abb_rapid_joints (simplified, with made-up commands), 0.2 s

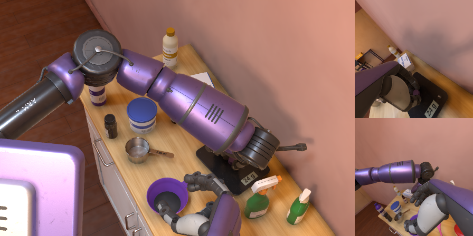R joints 71 38 -71 138 -147 57 -59, 561 95 260, -8 86 -50, 100 8 -1, 70, tips 26 34 218, 42 130 219, 11 130 219, -17 70 116, -37 69 104. L joints 105 11 -115 80 79 -96 137, 853 181 43, 1 0 -100, -34 -94 0, 18, tips 26 -59 218, 41 -103 219, 11 -102 219, -18 -76 97, -39 -74 89. Torso joints 391. Camera 183 -345 1388, 37 46 -81, 79 -61 2
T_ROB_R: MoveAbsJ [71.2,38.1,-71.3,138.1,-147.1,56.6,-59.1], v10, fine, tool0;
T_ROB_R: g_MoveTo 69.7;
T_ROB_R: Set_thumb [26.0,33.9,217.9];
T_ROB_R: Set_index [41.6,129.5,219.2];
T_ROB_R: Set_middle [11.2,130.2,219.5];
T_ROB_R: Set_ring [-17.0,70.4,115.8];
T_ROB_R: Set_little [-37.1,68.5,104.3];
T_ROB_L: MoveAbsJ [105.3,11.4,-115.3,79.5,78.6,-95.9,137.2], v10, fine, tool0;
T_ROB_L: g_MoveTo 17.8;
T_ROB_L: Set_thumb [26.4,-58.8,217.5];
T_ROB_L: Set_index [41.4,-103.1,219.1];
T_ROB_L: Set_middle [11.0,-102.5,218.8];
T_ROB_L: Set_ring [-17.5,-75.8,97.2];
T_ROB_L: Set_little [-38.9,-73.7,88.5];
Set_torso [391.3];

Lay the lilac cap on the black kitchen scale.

T_ROB_R: g_MoveTo 69.6;
T_ROB_R: Set_thumb [26.1,34.5,217.8];
T_ROB_R: Set_ring [-17.1,70.5,115.1];
T_ROB_R: Set_little [-37.3,68.6,104.5];
T_ROB_L: g_MoveTo 2.7;
T_ROB_L: Set_thumb [26.4,-63.8,216.5];
T_ROB_L: Set_index [41.4,-100.1,218.1];
T_ROB_L: Set_middle [11.0,-100.5,217.8];
T_ROB_L: Set_ring [-18.2,-75.8,97.2];
T_ROB_L: Set_little [-38.1,-73.6,88.0];
